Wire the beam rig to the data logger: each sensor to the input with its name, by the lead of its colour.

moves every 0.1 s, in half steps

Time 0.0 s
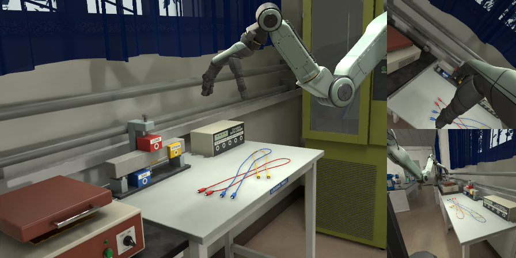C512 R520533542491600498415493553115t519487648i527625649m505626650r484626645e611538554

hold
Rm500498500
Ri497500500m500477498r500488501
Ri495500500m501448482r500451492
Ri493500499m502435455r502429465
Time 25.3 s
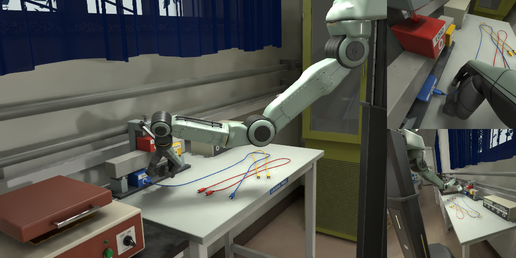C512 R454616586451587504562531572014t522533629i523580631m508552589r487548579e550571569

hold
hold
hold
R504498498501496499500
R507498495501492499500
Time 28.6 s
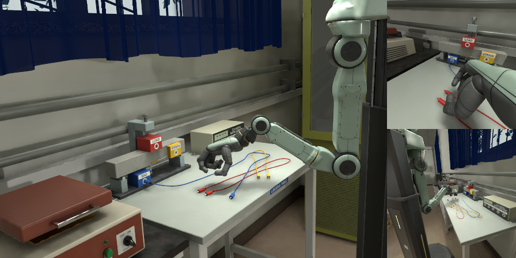C512 R508613575468585459412489547013t522534629i523580631m508552589r487548579e630609579

R537512498502466489500
R537514498504466490500
R537518498505466488500
R537518495505466488500
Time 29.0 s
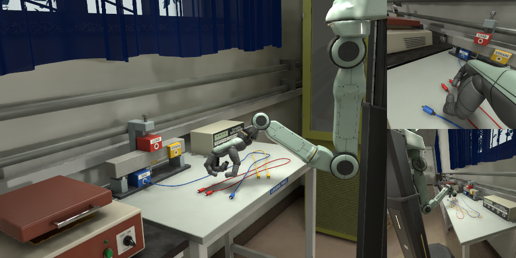C512 R516616575483588455403494526013t522534629i523580631m508552589r487548579e629609579

R534516495504468493500
R531516495502472494500
R524512497502480494500
R515508498503488497500
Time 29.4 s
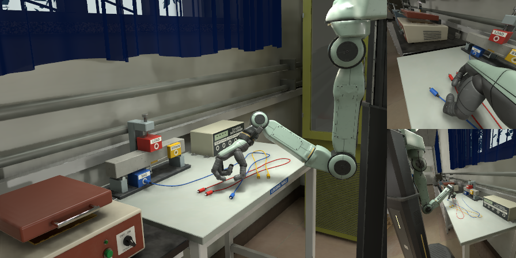C512 R524619574498590456400499503013t522534629i523580631m508552589r487548579e628609579

R507504498
hold
hold
hold
hold
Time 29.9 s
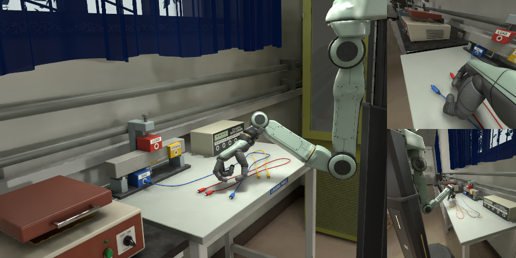C512 R526620573500590456400500499013t522534629i523580631m508552589r487548579e629609579

R498500487
R497504473500498500500
R496516456
R495526445500498500500
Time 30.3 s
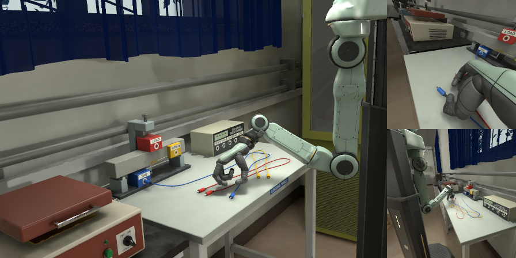C512 R525623566501590457400500498013t522534629i523580631m508552589r487548579e630609579

R496534454
R497538470499498501500t500501500i500498500
R499532486t500504500i501495500
R501522496i501495500
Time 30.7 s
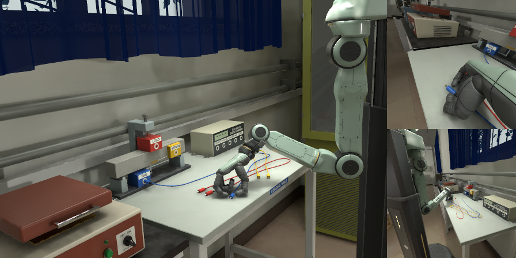C512 R524629560502590456400500497011t522535629i523578631m508552589r487548579e633609578

R500510500t500504500i501495500
Ri501495500
Ri500495500
Rt499502500i500495500
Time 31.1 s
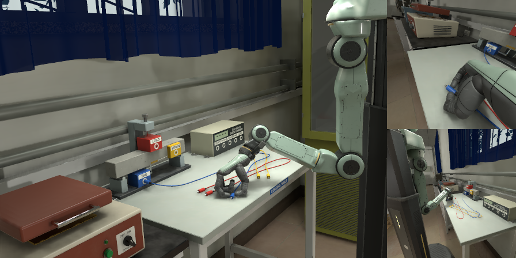C512 R524630560501590456400500497004t523538629i524571631m508552589r487548579e634609578

Rt499499500i500499499
Rt500503498i501496497m500500498r500501498
Rt500508496i501492495m500500496r500500496
Rt500509496i501491495
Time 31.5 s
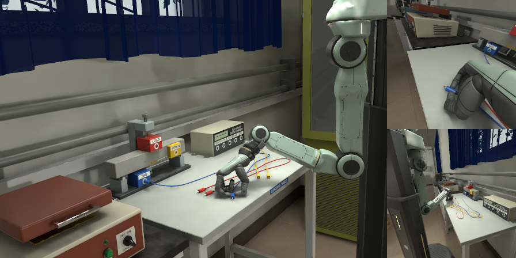C512 R524630560501590456400500497001t523540627i525568629m508552586r487549577e634609578

R500496500t500510497i501491497m500500496r500500497
R500488500m500500496r500500497
R500474500t501505499i501495499m500500496r500500497
R499464501t502502500i501497499m500500496r500501497
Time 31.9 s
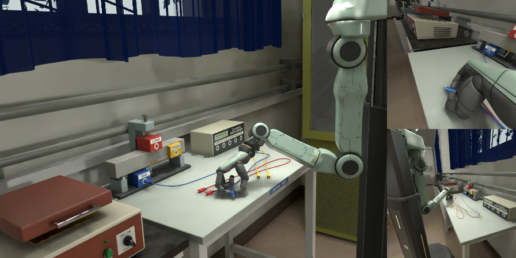C512 R524626560501590456400500497000t522541627i525568630m508552582r487548573e633609578

R500466500m500500496r500501497
R500472500r500501497
R500484500t501505498i500495498m500501497r500501497
hold
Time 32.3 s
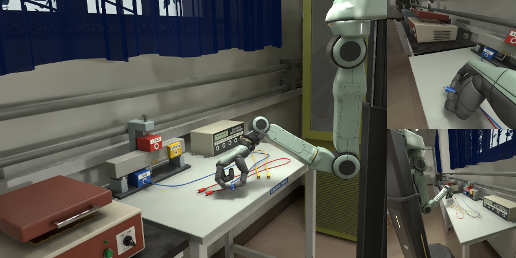C512 R524622560501590456400500497001t522540628i525568631m508553577r487550569e631609579

hold
R502498510500504500500m500501499r500502498
R506496521500510500500
R508494539500518500500
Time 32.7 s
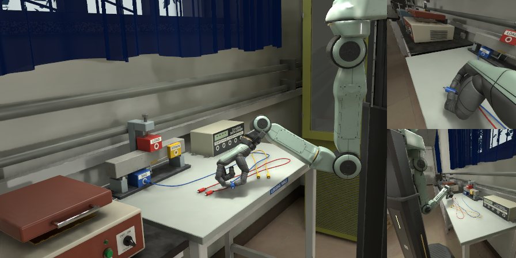C512 R525621564499590456400500502001t522540628i524567631m508554576r487552567e632609578

R513492557500524500500
R519488573501530499500
R518484582501534499500t501506498i501495497
R521484588501536499500t501507498i501493497
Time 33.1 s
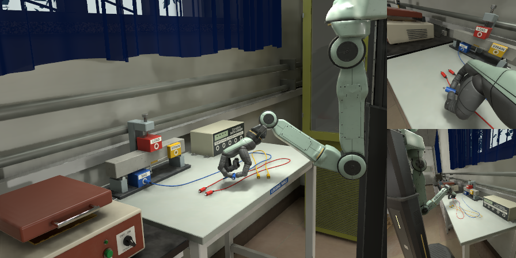C512 R528618581489590458404500526001t522541628i525567631m508554576r487552567e636609576

R523484589501536499500t502508497i502492496
R521484591503536500500t502509497i502491496
R521484594503536500500t502510496i502491495
R524484593501536499500t502511495i501490494
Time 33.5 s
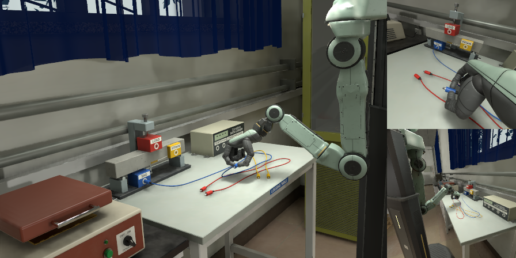C512 R533614601477590463414500552000t522541628i525567631m508554576r487552567e638609574

R524484593503536497500
R524486593503536497500t502512495i502489494
R524486593501536499500
R526488595503536500500
